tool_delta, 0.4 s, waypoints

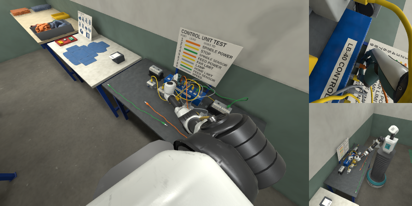R 240 623 663, 88 37 29, -31 -1 95, 3, tips 14 35 105, 19 61 108, 6 45 63, -10 43 56, -22 42 50. Base. Head -33 55. Camera 730, 0 82 57, 100 0 0

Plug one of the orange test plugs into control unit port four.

R495499499500500499501t501499499i500500499m500499499r500500500l500500500 B500500500
